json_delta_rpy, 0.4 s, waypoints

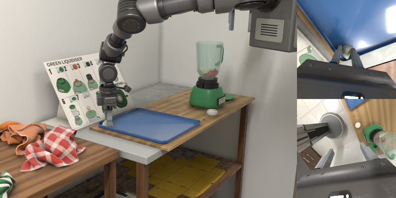R 320 40 405, 0 0 -100, 98 17 0, 82. L 510 539 30, 0 0 -100, -97 26 0, 29. Camera -840 1143 534, 83 -49 -26, -50 -86 1

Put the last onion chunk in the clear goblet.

{"right": {"position": {"x": 0.1, "y": 0.0, "z": 0.0}, "rotation": {"roll": 0.0, "pitch": 0.0, "yaw": -0.1}}, "left": {"position": {"x": 2.0, "y": -19.1, "z": -0.3}, "rotation": {"roll": 0.1, "pitch": -0.1, "yaw": -0.1}, "grip": 0.23}}
